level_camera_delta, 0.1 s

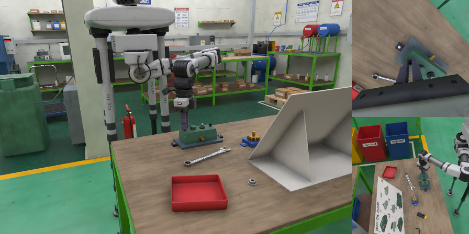R 25 337 903, 0 100 0, 34 0 94, 10. Base. Camera 414, -1 31 95, 100 3 0

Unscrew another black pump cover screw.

R500500500500439500490 B500500500
